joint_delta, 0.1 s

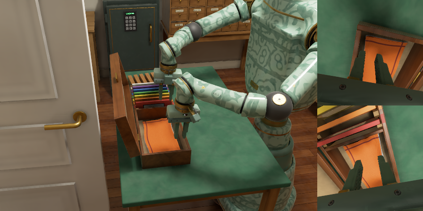R joints 72 11 -68 73 98 -114 18, 543 -40 963, 9 6 -99, -97 25 -7, 31. L joints 66 26 -63 76 96 -112 -17, 556 172 927, 7 -1 -100, 99 -12 7, 20. Torso joints 376. Base. Camera 900 1013 1657, -25 -80 -55, -96 29 0

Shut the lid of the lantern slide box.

R504521537514483554565502 L521533495564559454557500 B500500500
